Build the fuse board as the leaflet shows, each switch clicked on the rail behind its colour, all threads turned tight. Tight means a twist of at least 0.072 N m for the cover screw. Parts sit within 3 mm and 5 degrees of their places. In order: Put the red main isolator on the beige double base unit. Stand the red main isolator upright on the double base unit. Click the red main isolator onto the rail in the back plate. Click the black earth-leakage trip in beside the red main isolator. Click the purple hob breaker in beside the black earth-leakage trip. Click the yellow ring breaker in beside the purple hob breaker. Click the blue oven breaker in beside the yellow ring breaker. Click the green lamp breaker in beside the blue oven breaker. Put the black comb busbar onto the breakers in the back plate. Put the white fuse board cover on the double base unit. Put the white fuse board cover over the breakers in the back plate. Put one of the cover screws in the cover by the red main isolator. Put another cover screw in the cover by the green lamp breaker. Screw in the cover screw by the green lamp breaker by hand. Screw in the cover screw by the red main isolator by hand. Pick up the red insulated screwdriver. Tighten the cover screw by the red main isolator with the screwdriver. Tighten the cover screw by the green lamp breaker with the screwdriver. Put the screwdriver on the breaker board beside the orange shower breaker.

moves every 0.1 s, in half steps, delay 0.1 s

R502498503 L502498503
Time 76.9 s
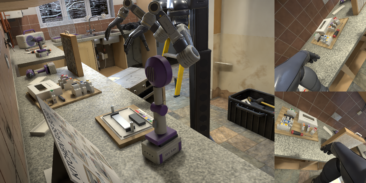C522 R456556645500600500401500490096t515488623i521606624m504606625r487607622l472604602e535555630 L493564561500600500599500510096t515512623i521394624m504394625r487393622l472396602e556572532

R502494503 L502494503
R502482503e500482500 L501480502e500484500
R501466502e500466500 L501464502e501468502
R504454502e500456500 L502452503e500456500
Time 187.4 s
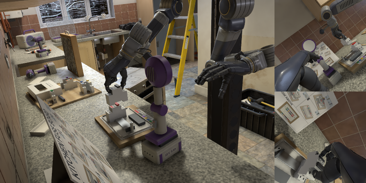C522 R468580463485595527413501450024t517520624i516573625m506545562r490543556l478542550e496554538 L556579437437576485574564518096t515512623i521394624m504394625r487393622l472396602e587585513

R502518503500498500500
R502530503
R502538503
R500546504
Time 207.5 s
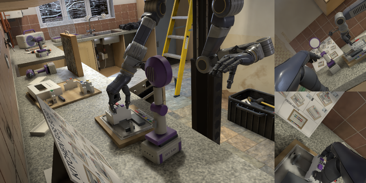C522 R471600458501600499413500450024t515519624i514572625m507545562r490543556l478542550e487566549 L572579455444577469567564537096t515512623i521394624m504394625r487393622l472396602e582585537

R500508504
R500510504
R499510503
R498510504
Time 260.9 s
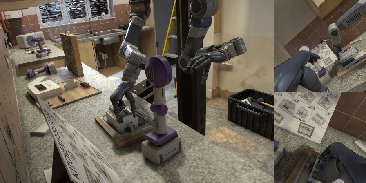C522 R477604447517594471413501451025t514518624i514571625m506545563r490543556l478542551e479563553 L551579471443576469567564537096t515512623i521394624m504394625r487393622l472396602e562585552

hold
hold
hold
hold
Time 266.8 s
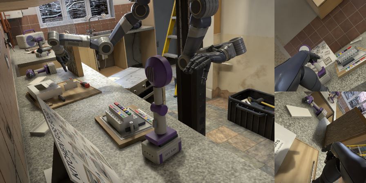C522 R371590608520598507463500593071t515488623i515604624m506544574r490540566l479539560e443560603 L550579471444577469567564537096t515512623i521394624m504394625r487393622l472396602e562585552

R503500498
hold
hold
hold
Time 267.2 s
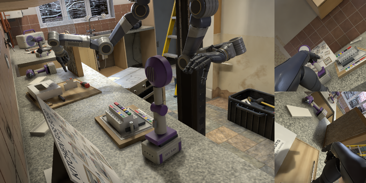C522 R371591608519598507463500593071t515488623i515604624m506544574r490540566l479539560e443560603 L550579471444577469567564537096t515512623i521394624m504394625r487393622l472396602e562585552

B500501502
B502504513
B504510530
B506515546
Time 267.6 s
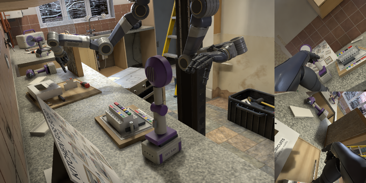C522 R370591602519598508460501592071t515488623i515604624m506544574r490540566l479539560e443560601 L554578471445576467566564538096t515512623i521394624m504394625r487393622l472396602e562585552

B507519556
B507520558
B507518553
B505513541
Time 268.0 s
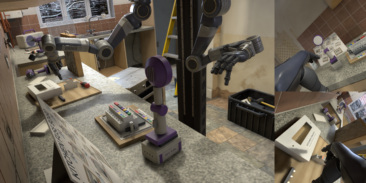C522 R373590567518598511447500585071t515488623i515604624m506544574r490540566l479539560e445560575 L574579463450577460560564548096t515512623i521394624m504394625r487393622l472396602e571585546

R498500511 B503507524
hold
hold
hold
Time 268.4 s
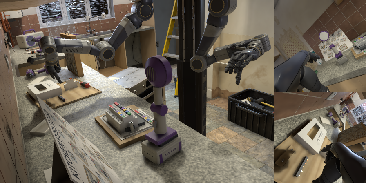C522 R377590549517598512441500580071t515488623i515604624m506544574r490540566l479539560e448560563 L585579462453576456555565553096t515512623i521394624m504394625r487393622l472396602e575585544

hold
hold
hold
hold
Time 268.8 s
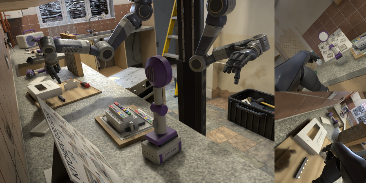C522 R376590549517598512441500580071t515488623i515604624m506544574r490540566l479539560e447560563 L585579462453577456556564553096t515512623i521394624m504394625r487393622l472396602e575585544

hold
hold
hold
hold
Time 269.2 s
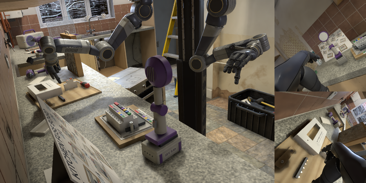C522 R376590549517598512441500580071t515488623i515604624m506544574r490540566l479539560e447560563 L584579463453577456556564552096t515512623i521394624m504394625r487393622l472396602e575585544

R504536500
R504572502
R504582502500498500500
R504574502
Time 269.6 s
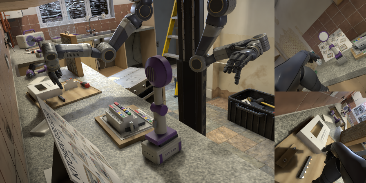C522 R376601550517598512441500580071t515488623i515604624m506544574r490540566l479539560e449563563 L585579463453577456556564553096t515512623i521394624m504394625r487393622l472396602e575585544

R504564502
R503552501
R503538501
R503528501
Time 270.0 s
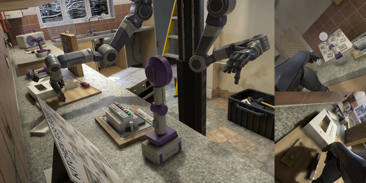C522 R376615550517598512440500580071t515488623i515604624m506544574r490540566l479539560e452565563 L585579463453577456556564552096t515512623i521394624m504394625r487393622l472396602e575585544

R503514501
hold
hold
Rt500511501i500495501
hold
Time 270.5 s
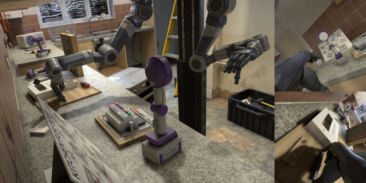C522 R377618550517598512440500580071t515488623i515604624m506544574r490540566l479539560e452565563 L585579463453577456556564553096t515512623i521394624m504394625r487393622l472396602e575585544

Rt500510501i500495500
Rt500508501i500498500
Rt500520502i500485503m500500498r500500498l500501498
Rt501532500i501473502m500500497r500500497l500500497
Rt502537499i502469502m500500497l501500497
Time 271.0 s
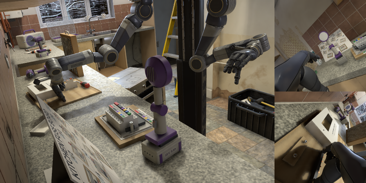C522 R377618550517598512440500580060t515496624i515598626m506544574r490540566l479539560e452565563 L585579463453577456556564553096t515512623i521394624m504394625r487393622l472396602e575585544

Ri502470501m500500497r500500497l501500497
Rm500500497r500500497
Ri501473501m500500497r500500497l500500498
Rm500500497r500500497l500500498
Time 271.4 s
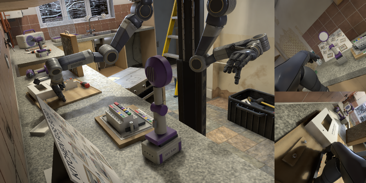C522 R377617550517598513440500580059t515495624i515594627m506544570r490540562l479539556e452565563 L585579463453577456556564552096t515512623i521394624m504394625r487393622l472396602e575585544

R503484501
R503454501m500500497r500501497l500501498
R501430502
R502422503i501473501m500500497l500501498
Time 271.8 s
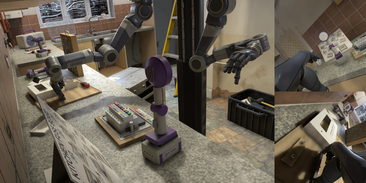C522 R377613549517598512440500580059t515495624i515594627m506544566r491540558l479540553e452565563 L584579463453577456556564553096t515512623i521394624m504394625r487393622l472396602e575585544

R504418502i501473501m500501498r499501499
R503412501
R507408496500496500500
R517406489500488500500i501473501r500502499l500501499e485482503
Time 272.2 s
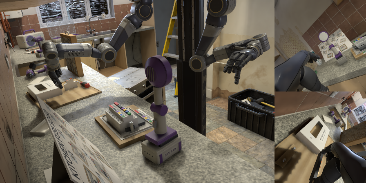C522 R377598550517598512440500580059t515495624i515594627m506544563r490541557l479541551e449563563 L585579463453577456556564552096t515512623i521394624m504394625r487393622l472396602e575585544

R536424474502476499500e499500506
R557458459500460500500e522528508
R572488449500448500500e538544511
R575498447500446500500e541542512
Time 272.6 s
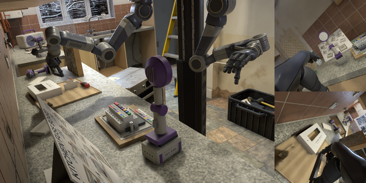C522 R382580545514598515429500571059t515495624i515594627m506545563r490543556l478542551e450564564 L584579463453577456556564553096t515512623i521394624m504394625r487393622l472396602e575585544

R574498445502446499500e537538509
R574500445502446499500e534532509
R574500445499446498500
R572498446499446498500
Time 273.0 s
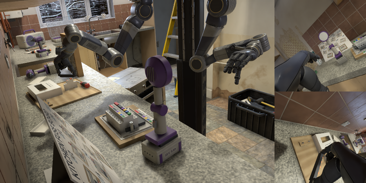C522 R399580532506598520405499531059t515495624i515594627m506545563r490543556l478542550e459573567 L585579463453577456556564553096t515512623i521394624m504394625r487393622l472396602e575585544

R573498448499446498500
R573500448500446500500
R575500447500446500500
R575498447499446498500
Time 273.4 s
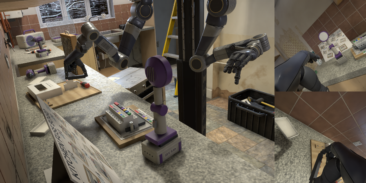C522 R415580520497598521401499489059t515495624i515594627m506545563r490543556l478542550e466578568 L585579463453577456556564553096t515512623i521394624m504394625r487393622l472396602e575584544

R572498449499446498500
R572500449500446500500e512508504
R573500451500448500500e507504503
R572498449499448498500
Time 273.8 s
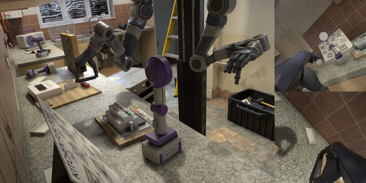C522 R429579509490598519411500454059t515495624i515594627m506545563r490543556l478542550e470580569 L585579462453577456556564553096t515512623i521394624m504394625r487393622l472396602e575585544

R572498449499446498500t503539498m500500499
R575500450499446498500
R572500449499446498500
R572498449498446501500
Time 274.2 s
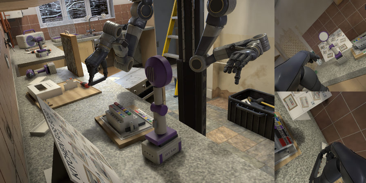C522 R447580495483598513442500419059t516496624i515594627m506545563r490543556l478542550e472581568 L585579462453577456556564553096t515512623i521394624m504394625r487393622l472396602e575585544

R570498450498446501500
R572498449499446498500
R572498449499446498500e481486479
R570498450499446498500
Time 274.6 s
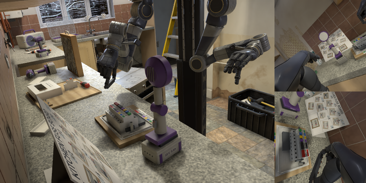C522 R460579485479598505475500403059t516496624i515594627m506545562r490543556l478542550e471580564 L585579462453577456556564553096t515512623i521394624m504394625r487393622l472396602e575585544

R570500450499446498500
R570500450499446498500
R570498450500446500500
R570498450498446501500
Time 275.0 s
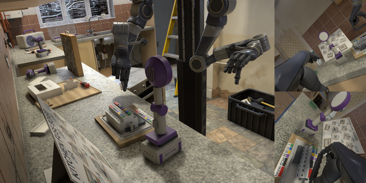C522 R476580473480598497517500401059t516496624i515594627m506545562r490543556l478542550e467576558 L585579462453577456556564553096t515512623i521394624m504394625r487393622l472396602e575585544

R553498461499458498500
R522498483
hold
R500498504497500499500
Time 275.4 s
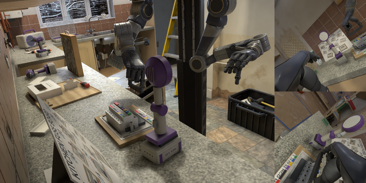C522 R489579463482598490549501413059t516496624i515594627m506545562r490543556l478542550e466571550 L585579462453577456556564553096t515512623i521394624m504394625r487393622l472396602e575585544

hold
R499500503
R501520502
R505556504
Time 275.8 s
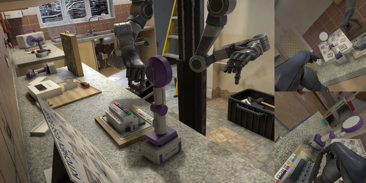C522 R489579463482598489549499413059t516496624i515594627m506545562r490543556l478542550e466572551 L585579463453576456556564553096t515512623i521394624m504394625r487393622l472396602e575585544

R506578506499500503500
R505580504t501539498i501474501
R502574503498500501500e522522534
R498568501e517516530
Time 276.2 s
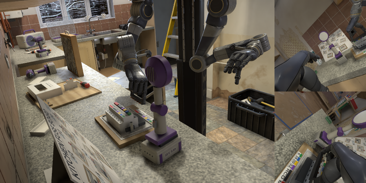C522 R490594463481598489549500413059t516496624i515594627m506545562r490543556l478542550e471578557 L585579462453577456556564553096t515512623i521394624m504394625r487393622l472396602e575585544

R494558499e513512520
R494544499
R494526499
hold
